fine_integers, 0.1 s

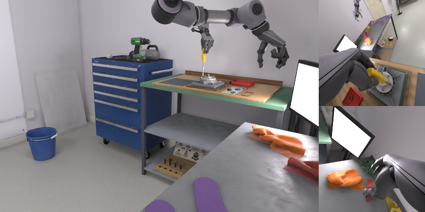R 381 -400 1120, 0 0 -100, 98 -17 0, 53, tips 15 13 124, 24 81 125, 5 81 126, -11 40 66, -27 38 59. L 396 450 1105, -4 0 -100, -9 100 0, 21, tips 15 -25 124, 22 -61 125, 5 -61 124, -12 -43 55, -28 -40 51. Base. Camera -215 -1330 1243, 15 95 -29, 99 -16 1
38052,-39969,112020,-24056,-20159,-24,5262,1475,1318,12425,2356,8074,12530,500,8087,12571,-1127,3974,6603,-2709,3782,5909,39560,44978,110450,1427,-31012,40,2113,1459,-2493,12420,2166,-6075,12549,500,-6136,12427,-1177,-4273,5524,-2771,-3998,5088,0,0,0

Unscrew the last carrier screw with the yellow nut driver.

37982,-40058,112056,-24075,-20167,1,5294,1542,1245,12414,2384,8120,12529,500,8072,12568,-1140,3970,6608,-2713,3780,5916,39533,44766,110154,9390,-29672,300,604,1943,-6294,10829,2066,-4067,11734,500,-4091,11276,-1164,-4254,5547,-2736,-3951,5110,4,-1,-3
